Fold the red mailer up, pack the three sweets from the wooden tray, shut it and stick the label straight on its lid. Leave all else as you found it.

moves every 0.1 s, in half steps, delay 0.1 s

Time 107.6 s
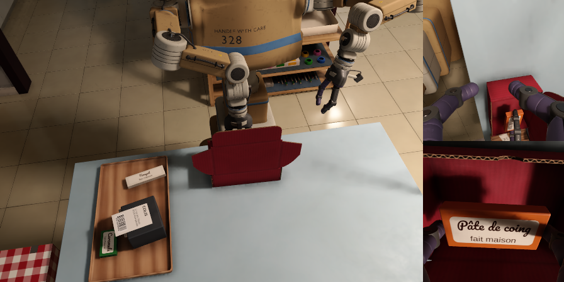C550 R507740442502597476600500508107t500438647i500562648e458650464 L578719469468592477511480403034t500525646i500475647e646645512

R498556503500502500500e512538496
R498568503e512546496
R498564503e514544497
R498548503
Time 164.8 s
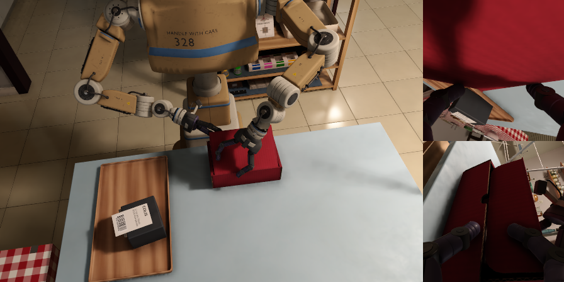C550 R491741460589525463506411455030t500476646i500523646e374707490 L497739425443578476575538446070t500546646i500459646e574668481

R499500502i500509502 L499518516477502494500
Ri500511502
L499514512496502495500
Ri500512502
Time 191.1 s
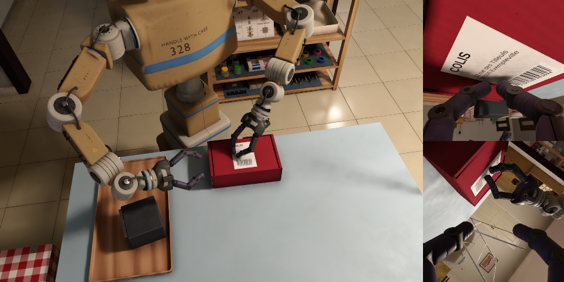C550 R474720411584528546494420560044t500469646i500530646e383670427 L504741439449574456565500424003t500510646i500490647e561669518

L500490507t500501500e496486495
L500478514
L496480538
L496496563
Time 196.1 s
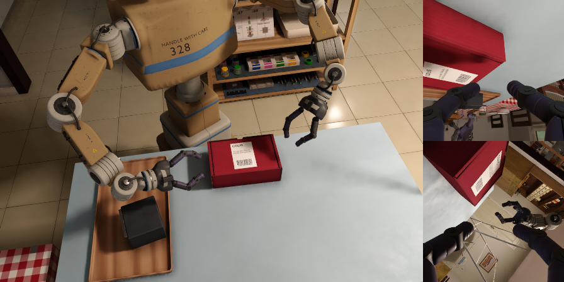C550 R474720411584528546494420560044t500469646i500530646e383671427 L551724438449574457564500423030t500524646i500477647e570657525

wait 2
L500500507
hold
L499498504
hold
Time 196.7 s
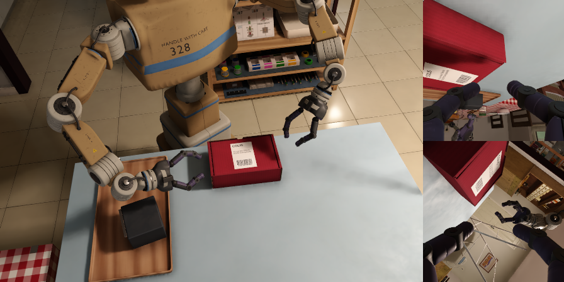C550 R474720411584528546494420560044t500469646i500530646e383670427 L551724439449574457564500423030t500524646i500477647e570658525

hold
hold
hold
hold
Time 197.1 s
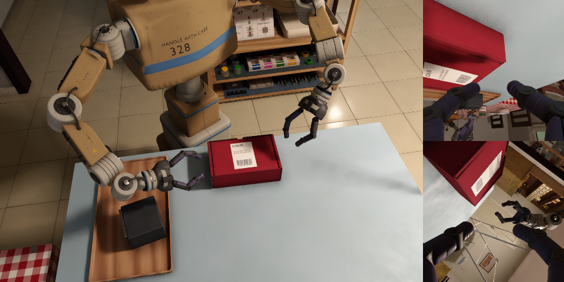C550 R474720411584528546494420560044t500469646i500530646e383670427 L551724439449574457564500423030t500524646i500477647e570658525

hold
hold
hold
hold
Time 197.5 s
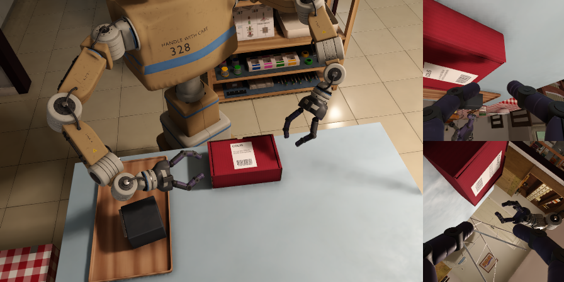C550 R474720411584528546494420560044t500469646i500530646e383670427 L551724439449574457564500423030t500524646i500477647e570658525

done
